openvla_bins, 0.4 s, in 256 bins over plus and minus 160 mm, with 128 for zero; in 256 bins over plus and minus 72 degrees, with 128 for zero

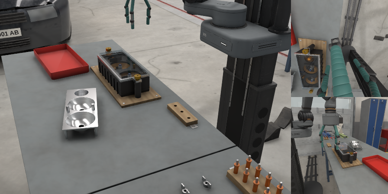R -48 -371 1652, 0 88 48, 25 -46 85, 109. Base. Camera 667, 0 -88 -48

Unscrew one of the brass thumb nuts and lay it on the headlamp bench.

94 152 110 128 201 168 101 128 128 128
